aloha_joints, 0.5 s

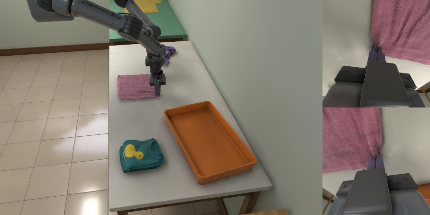R joints 69 12 -124 62 -48 -2 55, 487 -135 16, 0 0 -100, 100 1 0, 5. L joints 63 9 -110 56 -55 -10 48, 490 92 16, 1 -1 -100, -100 0 -1, 6. Torso joints 567. Base. Camera 310 -1389 933, 12 77 -63, 99 -16 0
[1.093, 0.165, -1.912, 0.970, -0.958, -0.168, 0.831, 0.07, 1.208, 0.217, -2.156, 1.087, -0.831, -0.041, 0.959, 0.06, 0.567, 0.000, 0.000, 0.000]

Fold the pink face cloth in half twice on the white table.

[1.088, 0.177, -1.912, 0.999, -0.960, -0.183, 0.843, 0.08, 1.202, 0.225, -2.155, 1.109, -0.831, -0.054, 0.968, 0.07, 0.567, 0.000, 0.000, 0.000]
